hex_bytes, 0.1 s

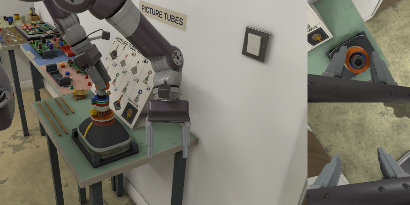R 48 443 596, 3 81 -59, -100 -1 -6, 74. L -154 433 966, 49 87 -7, -13 0 -99, 49. Base. Camera 690, 2 46 89, 100 -3 0

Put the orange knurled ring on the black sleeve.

80080080080080080037A7DE7F68518087C4806963800800800
